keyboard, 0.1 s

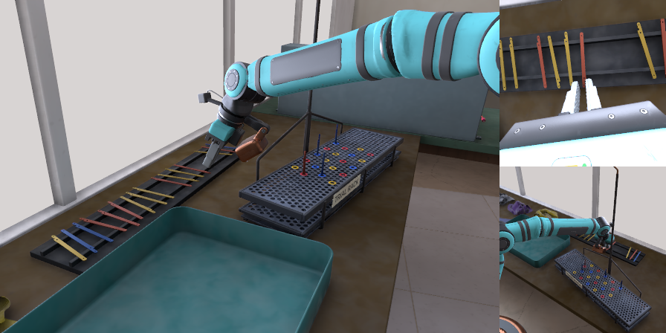R -92 381 923, -41 90 13, 28 -1 96, 13. Base. Camera 438, 1 39 92, 100 -2 0

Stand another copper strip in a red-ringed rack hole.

-
